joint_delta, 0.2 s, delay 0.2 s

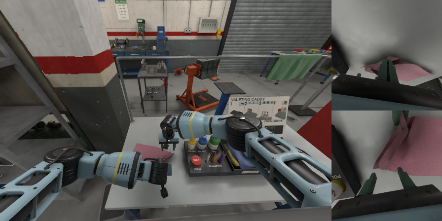R joints 84 8 -106 65 -93 69 -121, 493 -41 848, -3 0 -100, 1 100 0, 59. L joints 69 16 -102 106 30 -84 101, 376 12 841, 46 -1 -89, 0 100 -1, 3. Torso joints 517. Base. Camera 99 -5 1454, 79 -4 -62, -5 -100 0

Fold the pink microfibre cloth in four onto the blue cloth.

R503517499512502505494500 L500500500500500501500501 B500500500
